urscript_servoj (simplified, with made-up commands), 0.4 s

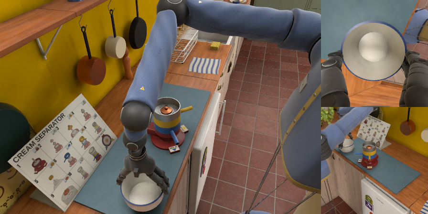R joints 102 -6 -114 94 -65 10 1, 640 246 1015, 0 0 -100, -99 -15 0, 152, tips 0 -95 175, 15 90 178, -15 91 177. Torso joints 845. Base. Camera 382 686 1819, 27 -72 -64, -95 -31 -5
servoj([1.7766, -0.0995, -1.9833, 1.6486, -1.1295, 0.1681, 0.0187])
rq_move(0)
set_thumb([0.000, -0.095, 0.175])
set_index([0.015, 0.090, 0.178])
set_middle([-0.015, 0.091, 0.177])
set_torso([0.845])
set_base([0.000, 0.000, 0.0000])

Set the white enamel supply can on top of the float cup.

servoj([1.8227, -0.0800, -1.9468, 1.6807, -1.1522, 0.1962, 0.0321])
rq_move(7)
set_thumb([0.000, -0.076, 0.181])
set_index([0.015, 0.075, 0.182])
set_middle([-0.015, 0.078, 0.182])
set_base([0.000, 0.000, -0.0002])
